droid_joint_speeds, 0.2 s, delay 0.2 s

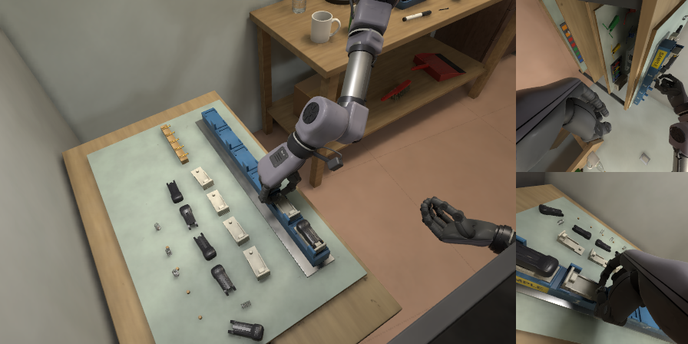R joints -39 12 99 -33 -43 79, 204 -402 64, 0 0 -100, 66 -75 0, 3, tips 15 33 108, 22 58 110, 5 45 63, -12 43 55, -28 40 51. L joints -6 -9 46 63 -86 21, 100 -61 41, -45 -80 40, -11 50 86, 10, tips 15 -34 124, 22 -59 125, 5 -59 125, -12 -60 122, -31 -61 110. Torso joints 661. Base. Camera 614 -269 707, -57 -25 -78, -34 94 -5

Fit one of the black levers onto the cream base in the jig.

[0.00, 0.02, 0.04, 0.03, -0.03, -0.02, 0.93, 0.005, 0.005, 0.000, 0.000, 0.000, 0.000, 0.000, -0.005, 0.020, 0.000, 0.000, 0.015, 0.005, -0.006, 0.021, 0.00, 0.00, 0.00, 0.00, 0.00, 0.00, 0.90, 0.000, 0.000, 0.000, 0.000, 0.000, 0.000, 0.000, 0.000, 0.000, 0.000, 0.000, 0.000, 0.000, 0.000, 0.000, 0.000, 0.000, 0.000, 0.00]
